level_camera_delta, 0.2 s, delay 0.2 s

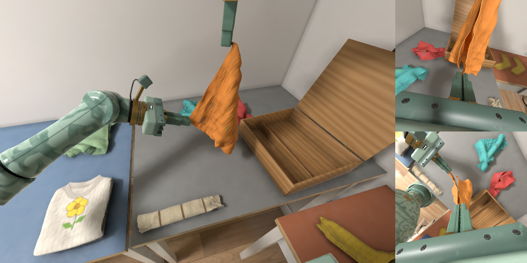R 60 98 363, 0 100 0, 24 0 97, 1. L -35 310 347, 89 40 23, 25 0 -97, 2. Base. Head -14 46. Camera 502, 0 72 70, 100 0 0

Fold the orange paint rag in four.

R530499496499486499499 L483462478493501528498 B500500500 E501500
